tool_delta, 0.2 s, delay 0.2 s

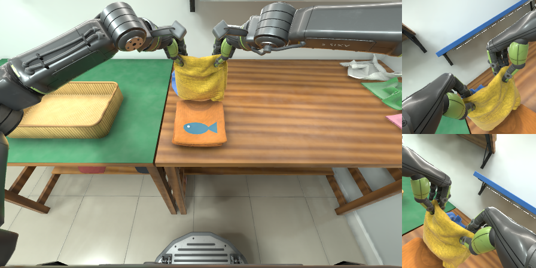R 50 274 512, -26 92 28, -26 -35 90, 4, tips 21 33 125, 22 52 126, 4 52 123, -11 44 120, -28 49 109. L -58 275 512, 26 92 29, -25 35 -90, 3, tips 13 -36 124, 23 -54 127, 4 -56 125, -13 -50 123, -28 -49 109. Base. Head 0 52. Camera 486, 0 78 62, 100 0 0

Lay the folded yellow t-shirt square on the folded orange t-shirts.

R506466513501500500496t501542477i496473486m500493497r500499500l500500500 L505534513500500500497t508458477i495528486m500510495r501502498l500499501 B500500500 E501500
